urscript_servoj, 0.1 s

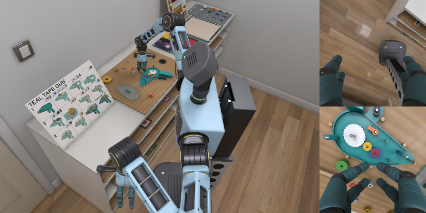R joints -21 136 -39 95 -24 42 58, 333 -581 73, 0 -1 -100, 7 100 -1, 14, tips 18 -15 131, 19 15 131, -19 15 131, -19 -15 131. L joints 169 85 -131 127 -62 115 -44, 302 330 297, 0 0 -100, 0 -100 0, 112, tips 19 66 131, 19 -66 131, -19 -66 131, -19 66 131. Torso joints 648. Base. Camera 227 640 1064, -2 -66 -75, -100 -3 6
servoj([-0.3727, 2.3795, -0.6796, 1.6501, -0.4229, 0.7392, 1.0121]) # right
rq_move(223) # right
set_thumb([0.018, -0.015, 0.131]) # right
set_index([0.019, 0.015, 0.131]) # right
set_middle([-0.019, 0.015, 0.131]) # right
set_ring([-0.019, -0.015, 0.131]) # right
servoj([2.9412, 1.4859, -2.2932, 2.2228, -1.0742, 2.0128, -0.7598]) # left
rq_move(0) # left
set_thumb([0.019, 0.066, 0.131]) # left
set_index([0.019, -0.066, 0.131]) # left
set_middle([-0.019, -0.066, 0.131]) # left
set_ring([-0.019, 0.066, 0.131]) # left
set_torso([0.648])
set_base([0.000, 0.000, 0.0000])

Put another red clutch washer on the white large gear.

servoj([-0.4492, 2.2719, -0.5127, 1.4321, -0.5291, 0.8886, 0.7290]) # right
rq_move(220) # right
set_index([0.019, 0.016, 0.131]) # right
set_middle([-0.019, 0.016, 0.131]) # right
set_ring([-0.019, -0.016, 0.131]) # right
servoj([2.9402, 1.4838, -2.2938, 2.2215, -1.0742, 2.0110, -0.7604]) # left
